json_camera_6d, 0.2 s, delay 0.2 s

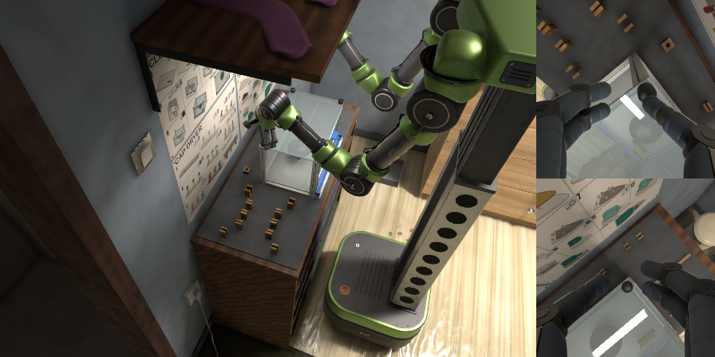R 100 -465 1629, -26 28 93, 83 -42 36, 30, tips 0 -24 146, 12 23 147, -12 23 147. L -8 -135 1471, 0 64 77, -41 -70 59, 31, tips 0 26 147, 12 -22 146, -12 -22 146. Base. Camera 2105, 0 -65 -76
{"right": {"position": [0.100, -0.465, 1.629], "rotation": [-0.492, -0.862, 0.120, 0.831, -0.424, 0.359], "gripper": 0.030, "thumb": [0.000, -0.024, 0.146], "index": [0.012, 0.023, 0.147], "middle": [-0.012, 0.023, 0.147]}, "left": {"position": [-0.008, -0.135, 1.471], "rotation": [-0.913, 0.313, -0.264, -0.409, -0.699, 0.587], "gripper": 0.031, "thumb": [0.000, 0.026, 0.147], "index": [0.012, -0.022, 0.146], "middle": [-0.012, -0.022, 0.146]}, "base": [0.000, 0.000, 0.000]}

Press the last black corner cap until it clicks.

{"right": {"position": [0.100, -0.465, 1.629], "rotation": [-0.491, -0.863, 0.119, 0.831, -0.424, 0.360], "gripper": 0.030, "thumb": [0.000, -0.025, 0.146], "index": [0.012, 0.023, 0.147], "middle": [-0.012, 0.023, 0.147]}, "left": {"position": [-0.007, -0.141, 1.464], "rotation": [-0.913, 0.312, -0.264, -0.409, -0.698, 0.588], "gripper": 0.035, "thumb": [0.000, 0.029, 0.146], "index": [0.012, -0.027, 0.146], "middle": [-0.012, -0.027, 0.146]}, "base": [0.000, 0.000, 0.000]}
